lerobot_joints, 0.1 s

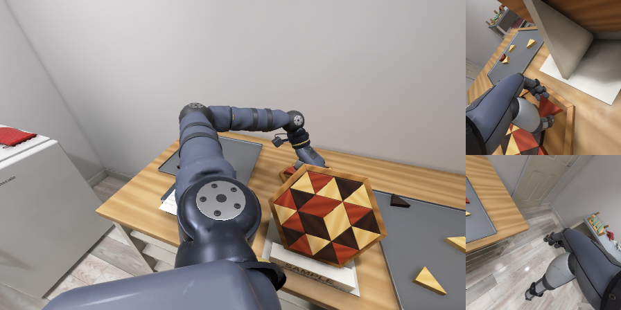R joints 97 38 -56 89 -114 102 -139, 598 -216 341, 0 0 -100, 100 0 0, 96, tips 15 -12 123, 21 106 124, 4 106 125, -13 107 122, -28 104 102. L joints 83 98 -90 100 123 -65 -66, 394 468 71, 0 1 -100, -52 85 0, 36, tips 15 -21 124, 24 -71 125, 6 -74 125, -10 -42 59, -22 -41 53. Torso joints 640. Base. Head 80 37. Camera 66 85 526, 14 78 -61, 98 -18 0
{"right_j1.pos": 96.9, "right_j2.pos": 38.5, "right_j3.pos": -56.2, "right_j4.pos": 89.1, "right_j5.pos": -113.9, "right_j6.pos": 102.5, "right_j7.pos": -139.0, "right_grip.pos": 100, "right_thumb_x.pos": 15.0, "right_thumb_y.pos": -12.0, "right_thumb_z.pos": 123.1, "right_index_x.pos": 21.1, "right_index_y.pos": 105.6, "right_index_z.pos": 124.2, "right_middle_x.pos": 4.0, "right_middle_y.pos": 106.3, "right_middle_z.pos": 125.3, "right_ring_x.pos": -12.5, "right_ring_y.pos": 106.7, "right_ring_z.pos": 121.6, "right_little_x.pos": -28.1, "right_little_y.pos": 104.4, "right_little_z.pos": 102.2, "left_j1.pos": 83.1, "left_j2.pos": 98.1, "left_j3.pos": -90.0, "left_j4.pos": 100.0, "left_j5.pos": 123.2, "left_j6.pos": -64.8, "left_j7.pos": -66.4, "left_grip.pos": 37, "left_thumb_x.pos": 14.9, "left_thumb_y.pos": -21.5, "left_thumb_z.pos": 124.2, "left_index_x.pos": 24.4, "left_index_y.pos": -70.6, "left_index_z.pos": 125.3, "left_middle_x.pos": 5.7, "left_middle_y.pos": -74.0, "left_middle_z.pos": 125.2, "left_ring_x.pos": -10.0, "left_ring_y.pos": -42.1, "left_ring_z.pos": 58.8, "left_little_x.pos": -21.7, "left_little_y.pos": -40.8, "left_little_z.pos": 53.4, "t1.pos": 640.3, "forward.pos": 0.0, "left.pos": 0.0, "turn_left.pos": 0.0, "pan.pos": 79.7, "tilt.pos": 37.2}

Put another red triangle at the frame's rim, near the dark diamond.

{"right_j1.pos": 96.9, "right_j2.pos": 38.4, "right_j3.pos": -56.2, "right_j4.pos": 89.1, "right_j5.pos": -113.9, "right_j6.pos": 102.5, "right_j7.pos": -139.0, "right_grip.pos": 100, "right_thumb_x.pos": 14.9, "right_thumb_y.pos": -12.0, "right_thumb_z.pos": 123.1, "right_index_x.pos": 21.1, "right_index_y.pos": 105.6, "right_index_z.pos": 124.3, "right_middle_x.pos": 3.9, "right_middle_y.pos": 106.3, "right_middle_z.pos": 125.3, "right_ring_x.pos": -12.6, "right_ring_y.pos": 106.7, "right_ring_z.pos": 121.6, "right_little_x.pos": -28.2, "right_little_y.pos": 104.3, "right_little_z.pos": 102.2, "left_j1.pos": 82.2, "left_j2.pos": 95.5, "left_j3.pos": -91.0, "left_j4.pos": 98.8, "left_j5.pos": 124.1, "left_j6.pos": -64.5, "left_j7.pos": -69.6, "left_grip.pos": 22, "left_thumb_x.pos": 15.4, "left_thumb_y.pos": -26.5, "left_thumb_z.pos": 123.9, "left_index_x.pos": 23.4, "left_index_y.pos": -67.1, "left_index_z.pos": 125.3, "left_middle_x.pos": 6.7, "left_middle_y.pos": -72.1, "left_middle_z.pos": 125.2, "left_ring_x.pos": -10.1, "left_ring_y.pos": -42.2, "left_ring_z.pos": 58.2, "left_little_x.pos": -21.3, "left_little_y.pos": -40.9, "left_little_z.pos": 53.2, "t1.pos": 640.3, "forward.pos": 0.0, "left.pos": 0.0, "turn_left.pos": 0.0, "pan.pos": 79.7, "tilt.pos": 37.2}
